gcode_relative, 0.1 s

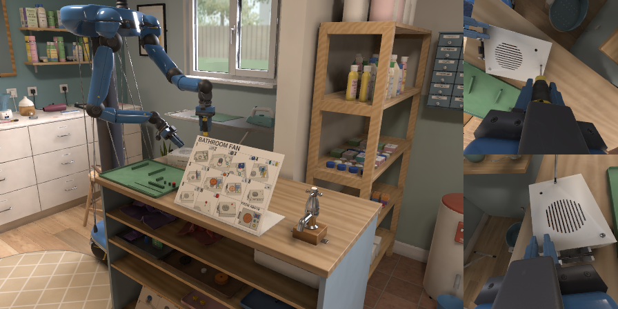R 405 -93 74, 76 -4 -65, -5 -100 0, 14. L 581 -168 200, 0 1 -100, 100 1 0, 33. Base. Camera 1184 -1917 639, -24 92 -30, 97 26 2

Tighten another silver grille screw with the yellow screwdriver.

T2 G91 G1 X-0.2 Y0.5 Z0.0 A-0.2 B-0.1 C-10.9 S0.0
